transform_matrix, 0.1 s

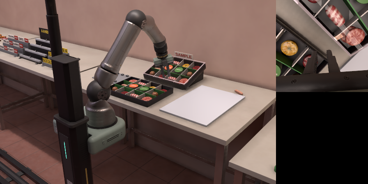R 592 29 99, 19 -9 -98, 76 -62 20, 21. Base. Camera -831 -1109 762, 66 64 -39, 69 -72 -3
matrix: 0.620 0.763 0.186 0.592 0.784 -0.615 -0.087 0.029 0.048 0.200 -0.979 0.099; gripper: 0.021
base: 0.000 0.000 0.000

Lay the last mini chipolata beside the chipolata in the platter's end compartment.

matrix: 0.733 0.639 0.233 0.618 0.673 -0.732 -0.109 -0.011 0.101 0.236 -0.966 0.100
